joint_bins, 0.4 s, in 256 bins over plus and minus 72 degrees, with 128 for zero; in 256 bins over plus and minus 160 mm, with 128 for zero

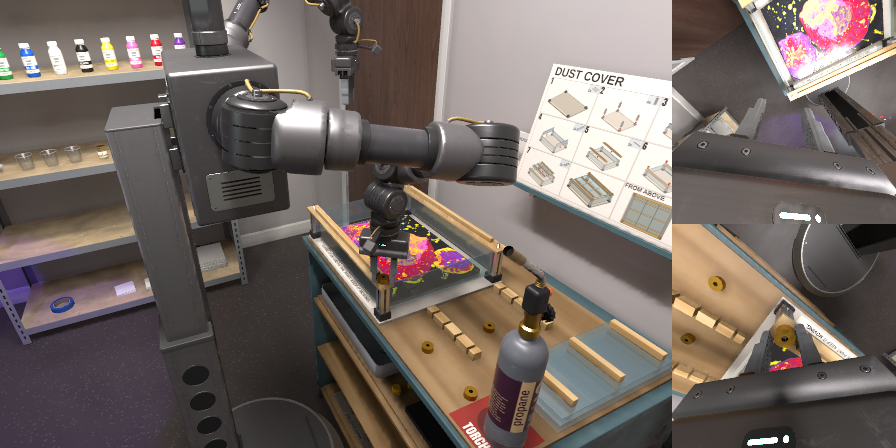R joints 82 18 -115 124 -71 -22 140, 353 -146 973, 0 0 -100, -81 58 0, 33. L joints 142 38 -130 119 -68 32 -54, 451 301 1304, 0 0 -100, -60 -80 0, 50. Torso joints 915. Base. Camera -41 -902 1588, 30 82 -48, 93 -36 -3

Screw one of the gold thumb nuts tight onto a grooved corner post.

132 127 125 130 131 130 45 77 128 128 128 128 128 128 128 116 128 128 128 128
